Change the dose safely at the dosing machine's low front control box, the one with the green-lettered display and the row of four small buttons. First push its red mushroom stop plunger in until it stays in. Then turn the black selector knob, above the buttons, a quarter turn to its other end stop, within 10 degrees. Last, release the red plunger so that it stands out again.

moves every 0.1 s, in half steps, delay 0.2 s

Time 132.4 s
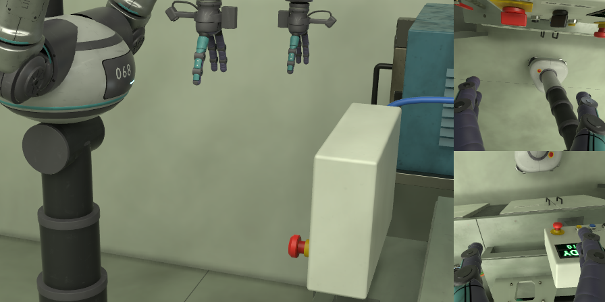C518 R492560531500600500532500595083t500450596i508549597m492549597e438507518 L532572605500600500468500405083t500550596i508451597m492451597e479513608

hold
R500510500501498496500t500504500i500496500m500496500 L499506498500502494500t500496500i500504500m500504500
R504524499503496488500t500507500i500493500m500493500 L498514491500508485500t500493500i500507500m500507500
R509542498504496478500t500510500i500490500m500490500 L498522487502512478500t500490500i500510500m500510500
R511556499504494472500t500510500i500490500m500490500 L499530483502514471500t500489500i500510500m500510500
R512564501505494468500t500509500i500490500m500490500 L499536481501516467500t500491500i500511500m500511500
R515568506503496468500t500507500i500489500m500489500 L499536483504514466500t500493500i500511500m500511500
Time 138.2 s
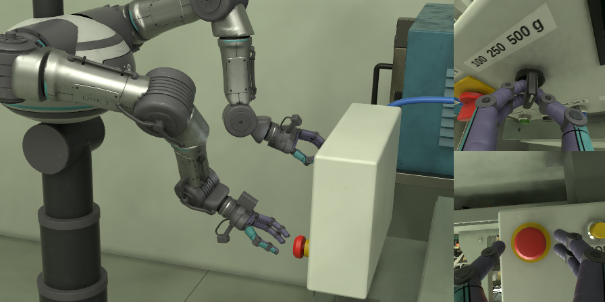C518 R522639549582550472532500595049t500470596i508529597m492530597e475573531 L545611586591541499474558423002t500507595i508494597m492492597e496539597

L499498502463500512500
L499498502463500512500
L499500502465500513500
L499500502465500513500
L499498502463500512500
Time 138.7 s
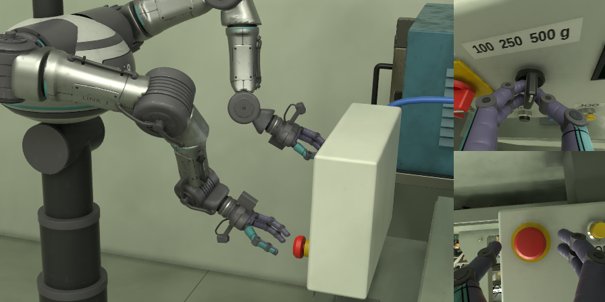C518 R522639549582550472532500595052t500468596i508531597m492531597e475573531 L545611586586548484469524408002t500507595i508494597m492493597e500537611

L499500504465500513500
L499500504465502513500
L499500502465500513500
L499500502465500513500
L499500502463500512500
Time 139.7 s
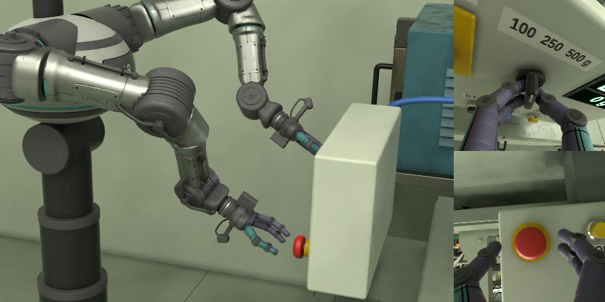C518 R522639549582550472532500595052t500468596i508531597m492531597e475573531 L545611587574545450472453416002t500507596i508494597m492493597e501548641

L499500504465500513500
L499500502472500510500
L499500502481500507500
L499498502491500503500
hold
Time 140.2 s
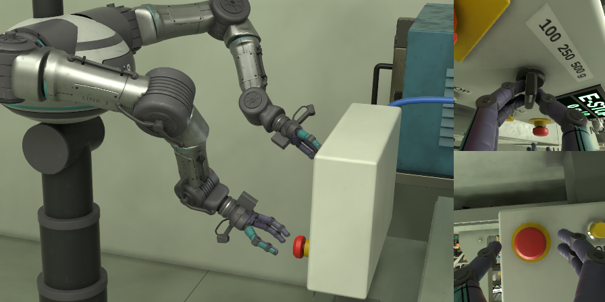C518 R522639549582550472532500595052t500468596i508531597m492531597e475573531 L545611587571535438478428434002t500508596i508494597m492494597e498557650

hold
R512500495 L498498501501500498500t500483490i500514493m500514493
R526500491 L498498501502500499500t500499500i500501500m500501500
R533498489 L498498501504500499500t500501500i500499500m500499500
R534498489t500502500i500499500m500499500 L497498503505500497500
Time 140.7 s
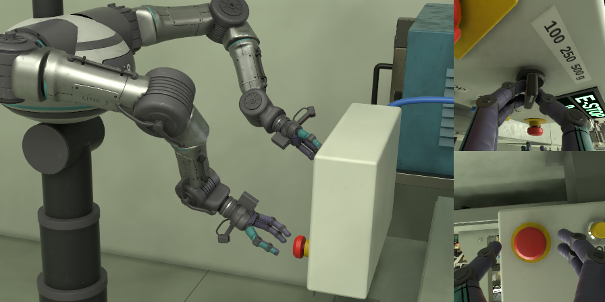C518 R523639549582550472532500595052t500468596i508531597m492531597e475573531 L545611587570534437478426436003t500508596i508494597m492493597e498557650

R528500490t500505500i500496500m500496500 L486492513t500500499i500500499m500500499
R519500493 L470486524t500500499i500499499m500499499
Ri500495500m500496500 L453480538t500504499i500495499m500495499e467484549
R502498501t500502500i500495500m500495500 L445476546t500508500i500491500m500491500e456484556
Rt500504500i500495500m500495500 L448476541t500511500i500489500m500489500e449494558
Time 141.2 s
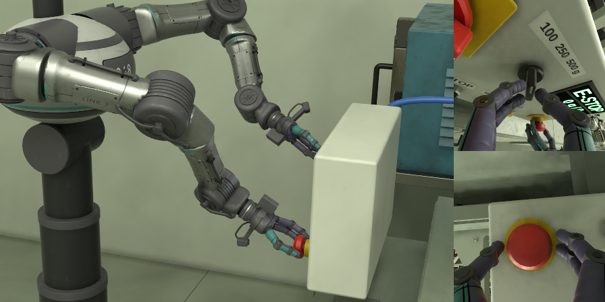C518 R531639546582550472532500595045t500472596i508528597m492529597e475574531 L541609590571535438478428434007t500510596i508492597m492492597e496555653

Rt500505500i500495500m500495500 L459480532t500512500i500488500m500488500
Rt500505500i500495500m500495500 L476490518t500507500m500492500
Rt500499500i500495500m500494500 Li500495500
R500500500i500499500m500494500
Rm500494499
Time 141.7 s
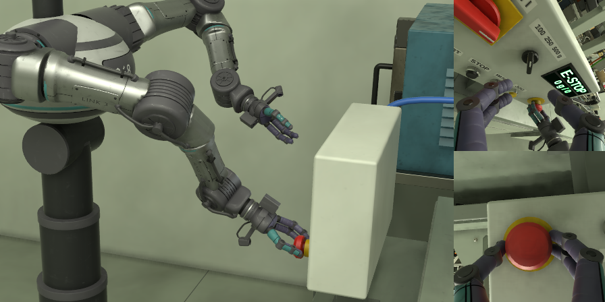C518 R531639546582550472532500595035t500475597i508522597m492521597e475574531 L529604599571535438478428434035t500524596i508478596m492478597e484554666

R498500499t500509498i500493498m500494498
R494500500t500523493i500483495m500484494
R489500503t500527490i500479493m500480492
R484500506t500528488i500476491m500477490
R481500507t500530485i500474489m500474488 L498498501
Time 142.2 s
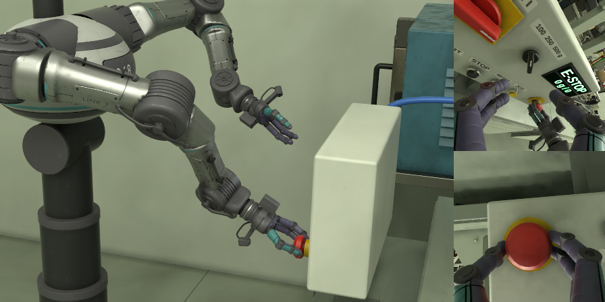C518 R531639546582549472532500595032t500477596i508521597m492519597e475574531 L530604599571535438478428434036t500524596i508477596m492477597e485554666

R483498508t500532483i500472487m500472486
R493500504
hold
hold
Rt500525489i500478492m500479491 Lt500502500i500498500m500498500
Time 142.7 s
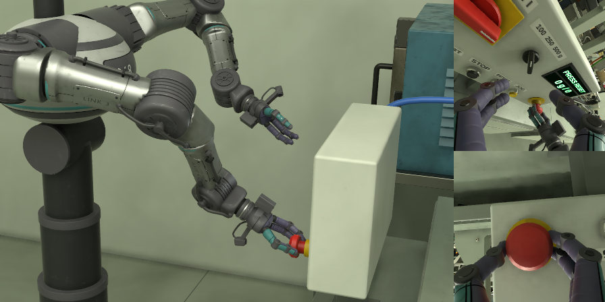C518 R529639547582549472533500595030t500478596i508521597m492517597e475573531 L530604599571535438478428434036t500524596i508477596m492477597e484554666

R495500503t500509498i500492498m500492498 Lt500506500i500495500m500494500
Rt500499500i500501500m500501500 Lt500509500i500491500m500491500
R498498501 Lt500511500i500489500m500489500
Lt500511500i500488500m500489500
R496500501501500502500t500500499i500501500m500500499 Lt500509500i500491500m500491500
R484498506501500504500t500498500i500503500m500502500
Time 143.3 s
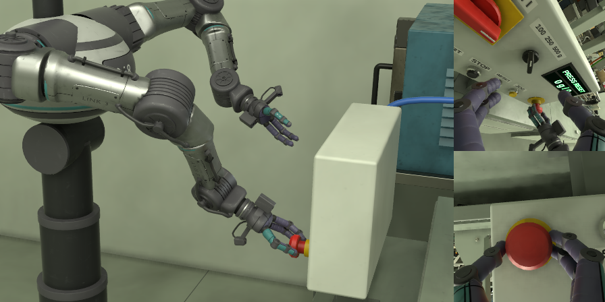C518 R529639547582550472532500595035t500475596i508523597m492520597e475573531 L530604599571535438478428434059t500536596i508465597m492465597e484554666

R465496513502500507500t500494500i500507500m500508499
R440492520504500514500t500489500i500509500m500513499e503480488
R424490525507500519500t500489500i500510500m500514499
R428490525506500516500t500489500i500511500m500512500
R440492520504500514500t500492500i500509500m500508500
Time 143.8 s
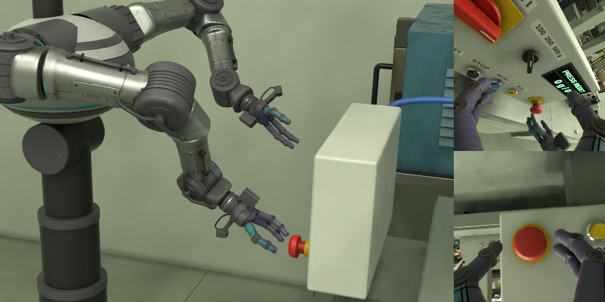C518 R519638550578557473532500595052t500467596i508530597m492530597e475570530 L530604599571535438478428434069t500541596i508460597m492460597e484554666

R466496511t500496500
R491498503501500502500t500499500
hold
hold
hold
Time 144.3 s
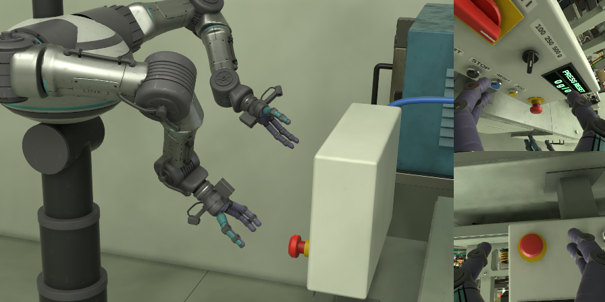C518 R509637554572564475532500595070t500459596i508540597m492540597e476566529 L530604599571535438478428434070t500541596i508460597m492460597e484554666

hold
hold
hold
hold
hold
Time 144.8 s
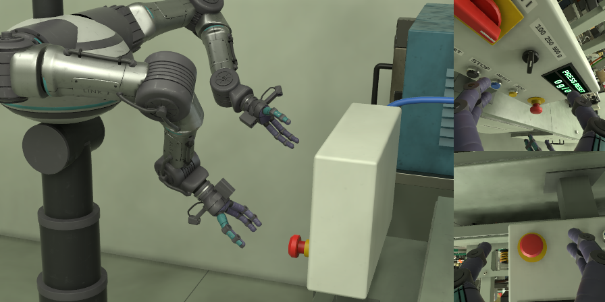C518 R509637554572564475532500595070t500459596i508540597m492540597e476566529 L530604599571535438478428434070t500541596i508460597m492460597e484554666

hold
hold
hold
hold
hold
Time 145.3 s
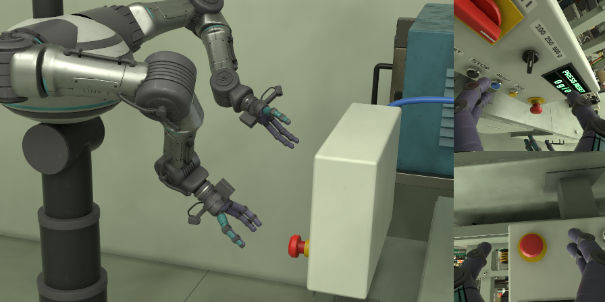C518 R509637554572564475532500595070t500459596i508540597m492540597e476566529 L530604599571535438478428434070t500541596i508460597m492460597e484554666

done
